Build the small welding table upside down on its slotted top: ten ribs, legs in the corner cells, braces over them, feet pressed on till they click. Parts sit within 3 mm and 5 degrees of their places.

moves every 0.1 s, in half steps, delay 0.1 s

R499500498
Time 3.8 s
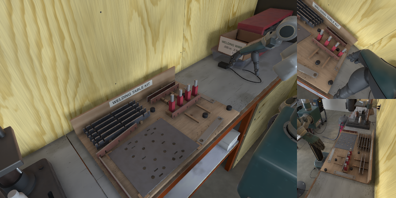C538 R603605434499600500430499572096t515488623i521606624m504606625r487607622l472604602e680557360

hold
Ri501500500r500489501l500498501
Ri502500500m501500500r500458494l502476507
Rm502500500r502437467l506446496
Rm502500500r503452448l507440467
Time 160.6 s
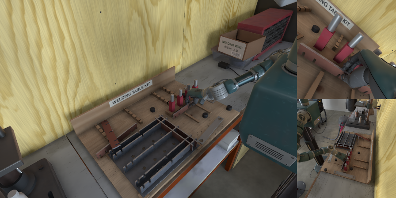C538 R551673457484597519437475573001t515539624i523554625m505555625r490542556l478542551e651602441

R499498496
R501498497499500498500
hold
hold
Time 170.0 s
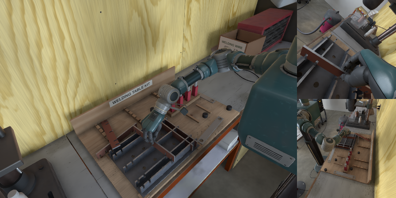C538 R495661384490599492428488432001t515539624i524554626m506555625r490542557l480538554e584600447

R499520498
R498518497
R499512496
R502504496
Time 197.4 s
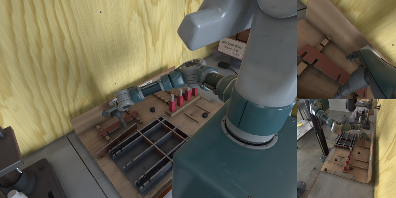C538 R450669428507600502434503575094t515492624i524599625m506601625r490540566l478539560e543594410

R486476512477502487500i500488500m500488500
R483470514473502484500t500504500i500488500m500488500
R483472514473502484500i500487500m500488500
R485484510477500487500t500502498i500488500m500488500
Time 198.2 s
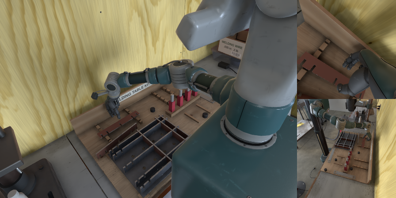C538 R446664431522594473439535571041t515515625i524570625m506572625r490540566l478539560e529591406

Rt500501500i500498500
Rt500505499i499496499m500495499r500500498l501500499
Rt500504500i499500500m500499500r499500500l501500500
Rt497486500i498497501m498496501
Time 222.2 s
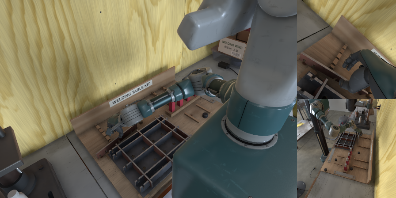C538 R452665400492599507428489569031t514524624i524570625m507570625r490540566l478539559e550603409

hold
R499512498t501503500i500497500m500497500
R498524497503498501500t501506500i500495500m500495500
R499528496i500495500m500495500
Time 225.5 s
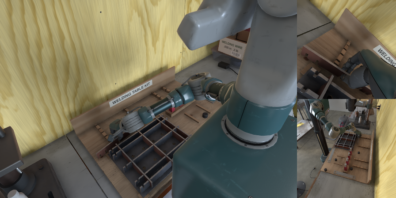C538 R452673400492599508428489569000t515538624i523554626m506554625r490540562l480538554e550608407

R499444496500490500500e508466516
R502446492500480500500e514462517
R506452484500472500500e523466516
R508460476500466500500e523470513
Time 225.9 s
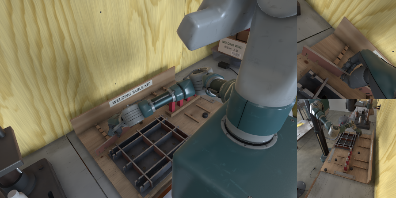C538 R452663399491599507423489563001t515538624i523554626m506554625r490540562l480538554e552602409

R509470467500464500500e524474511
R511476462500464500500e520476508
R514482460500464500500e519478507
R514486460500466500500e516480506
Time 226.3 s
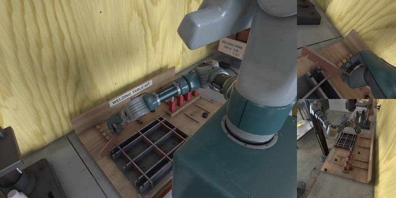C538 R454657393490599505410489541000t515538624i523554626m506554625r490540562l480538554e557596412

R513488458499466498500
R513488458499464498500
R513486458500464500500
R515490457500464500500
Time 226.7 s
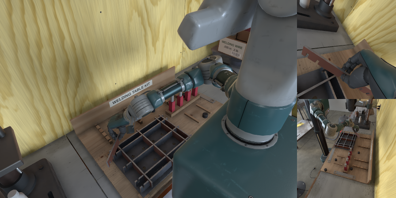C538 R457655385489599502402489516000t515538624i523554626m506554625r490540562l480538554e560592413

R513488458500466500500
R513490458500466500500
R513488458500464500500e493468504
R513490458499464498500e489464505
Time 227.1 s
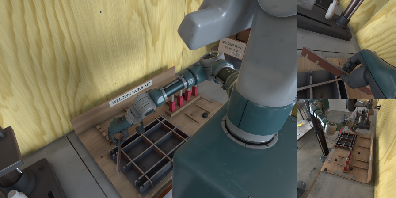C538 R460653376489599500401489490000t515538624i523554626m506554625r490540562l480538554e561588414

R513488458499464498500e485466503
R515492457500464500500e485464503
R515496457500466500500e485468503
R513500458500466500500
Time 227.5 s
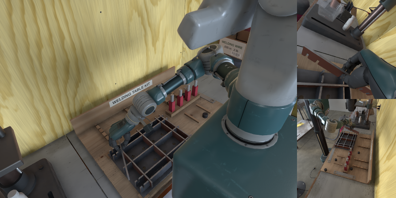C538 R463652367490599497407489464000t515538624i523554626m506554625r490540562l480538554e558581415

R511510462499466498500
R508518468502466499500
R506520479502472499500
R504516488500482500500
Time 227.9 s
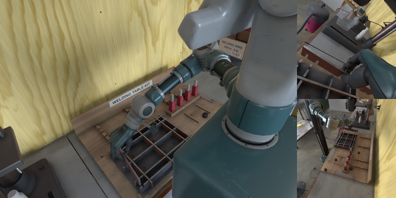C538 R465654360491600495419490442000t515538624i523554626m506554625r490540562l480538554e553578415

R503508493500490500500e494504499
R501500494500496500500e494498499
hold
hold
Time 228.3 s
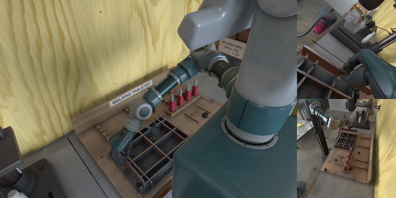C538 R465657359492600494425490435000t515538624i523554626m506554625r490540562l480538554e551578414

hold
hold
R501498497
hold
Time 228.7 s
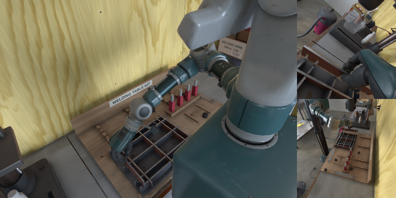C538 R465657359492600494425490435000t515538624i523554626m506554625r490540562l480538554e551578414

hold
hold
R499502496499496498500
R497506492496492498500
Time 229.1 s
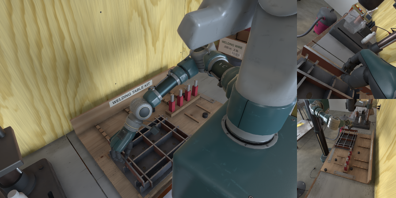C538 R465657359492600494424490435000t515538624i523554626m506554625r490540562l480538554e551578414

R496508493494488499500
R496508493497488499500
R498508494
R499508496
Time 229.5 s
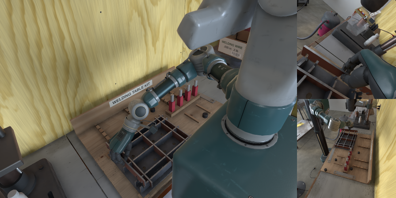C538 R465659358494599491429489430000t515538624i523554626m506554625r490540562l480538554e551583414

R499510496500500500500
R499514496
R501518497
R501520497e499512498
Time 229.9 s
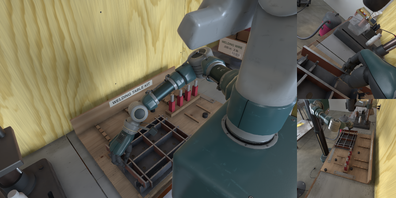C538 R464662358494599491430489430000t515538624i523554626m506554625r490540562l480538554e550585413

R501518497e496510498
R501512497e499508498
Re502506499
hold
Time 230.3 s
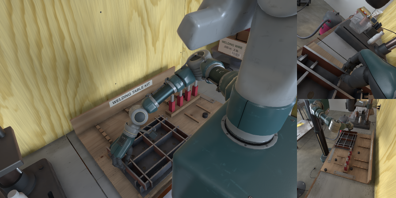C538 R465667358494599491430489430000t515538624i523554626m506554625r490540562l480538554e549587413

hold
R501502497t502516494i498491497m500493497l499500500
Rt501505498i499497499m500498499l499500500
R501500497t500499500i500501500m500501500l501500500
Rt500499500i500501500m500501500l501500500
R501500497500500500500t500498500i500502500m500502500
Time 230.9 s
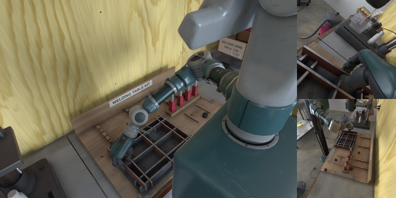C538 R465667358494599491430489430003t515537624i523555626m506555625r490540562l479538555e549587413

Rt500497500i500502500m500502500
Rm500502500
hold
Rt500497501
Rt500496501
R499498498
R493498504501500502500t500496501
R486498512502502503500
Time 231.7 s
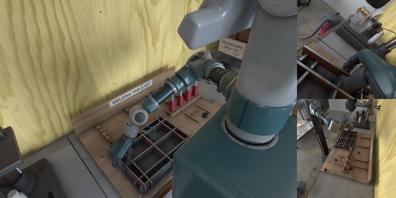C538 R465667358494599490430489430008t515535624i523557626m506558625r490540562l479538555e549587413

R483500514t500498500
R483502511504502502500t500501500
R492502506t500502500i500502500r500500501l500500501
Ri500502499m500501500r500500502l500501503
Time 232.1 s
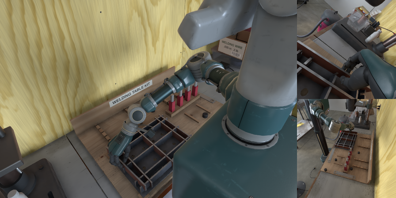C538 R461667361492599492429489430010t515532624i523558626m506558625r490540562l479538555e549588413

Rr500500502
Rr500500502l500501503
Rt500502500i501497500m501498500r500500502l500501503
R499498496500502500500t500504500i501496500m501495500
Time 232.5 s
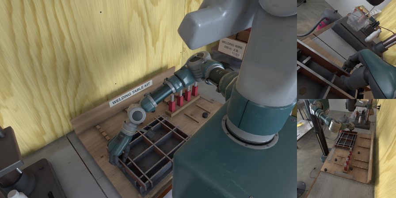C538 R461667362492599493429489430010t515534624i523559625m506559625r490540565l479539558e549588413

R498498494t500504500i500496500m500495500l500500501
Rt500504500i500495500m500497500e496494501
Rt500499500i500495500m500501500
Rt500502499i500499499m500498499
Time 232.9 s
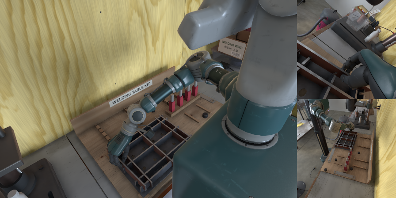C538 R461667361492599493428489431004t515537625i524555626m507555626r490540566l479539560e548587413

Rt501511496i498496498m499494497r500500499l500500499
Rt502520493i498493497m499491496r500500497l501500497
Rt503524491i498490496m499489495
Rr500500497l501501497
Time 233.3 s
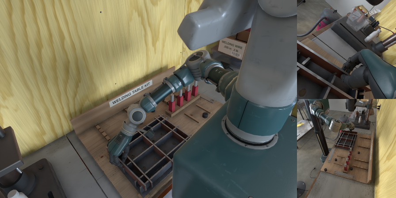C538 R461667361492599493428489431001t515538624i524554625m506554625r490540565l479539559e548587413

Ri497489495m499489494r500500497
Rr500500497l500500498
Rr500500497l500500498
hold
Ri498490496r500501497l500501498
hold
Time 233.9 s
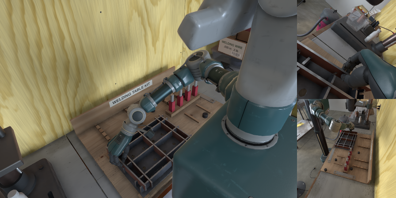C538 R461667361492599493429489431000t515539624i523554625m506554625r490540559l479540554e548587413

hold
R502498499500502500500t502522491r499501499l500501498
R506496501500506500500
R508496504500508500500
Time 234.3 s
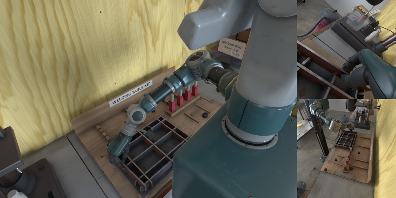C538 R461667361492599493428489431000t515539624i524554625m506554625r490541557l479541552e548587413

R507498503500508500500r500501499
R506500501500506500500
R503502501500504500500
R501504497
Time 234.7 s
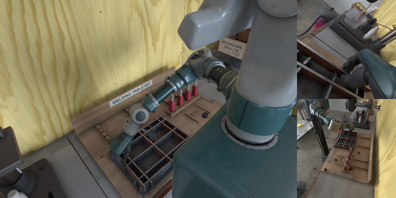C538 R462667363491599493424489436001t515539624i524554625m506554625r490542556l478542551e550586413

R501508497
R501512497
R501514497
R498514497
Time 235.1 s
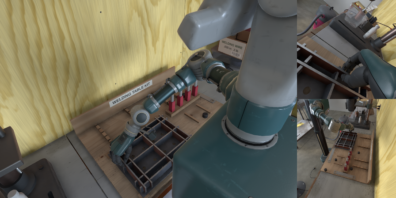C538 R463670363491599493424489436001t515539624i524554625m506554625r490542556l478542551e550587413

R499510496
R499504496
hold
hold
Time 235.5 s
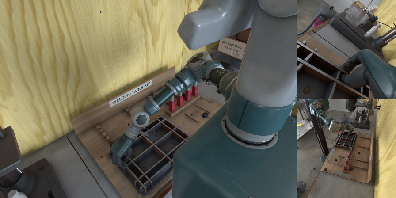C538 R462672363491599493424488436000t515539624i524554625m506554625r490542556l478542551e549589413

R501500497t501511496i499495498m500494497
R501498497t501500500i500499500m500499500
Rt500499500i500501500m500501500
Rt500499500i500502500m500502500
Rt500499500i500502500m500502500
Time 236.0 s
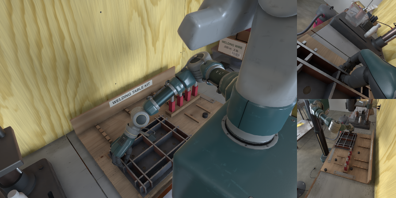C538 R462672363491599493424489436003t515537625i524555626m506555626r490542556l478542551e549589413

Rt500498500i500503500m500503500
Rt500497500i500503500
R499498496t500498500m500503500r500498502l500499501
R499496496i500502500r500498506l500498505
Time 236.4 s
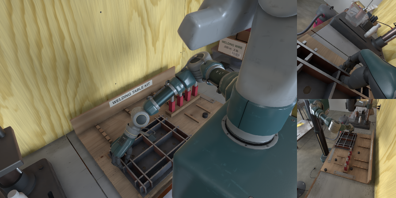C538 R462672363491599493424489436010t515534625i524559625m507559626r490542557l478541551e549589413

R499480496l500499504
R501460497l500499503e506474506
R501438497r500500502l500500502e510460508
R501430497r500500502e512462507
